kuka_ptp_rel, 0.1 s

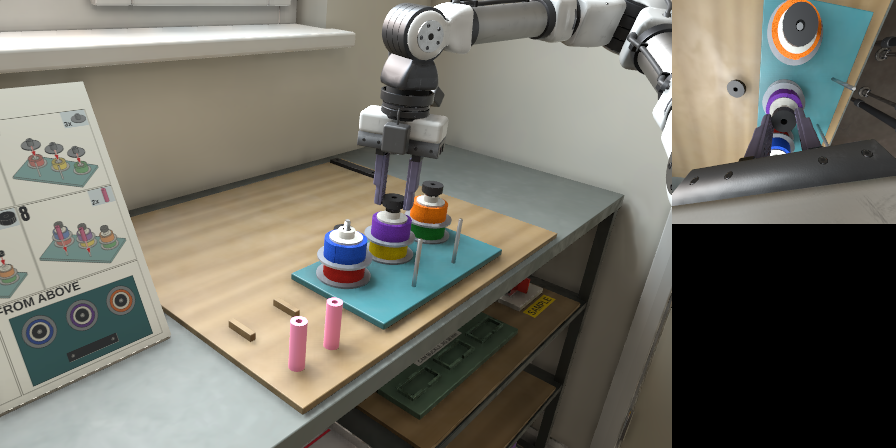R joints 59 108 -84 127 108 -84 137, 612 49 109, 0 0 -100, -93 -37 0, 31. Torso joints 563. Base. Camera 185 676 404, 59 -70 -41, -74 -67 7

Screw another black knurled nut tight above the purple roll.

PTP_REL {A1 0.08, A2 0.66, A3 -0.22, A4 -0.03, A5 0.42, A6 0.56, A7 6.69}
GRIP(41.0)
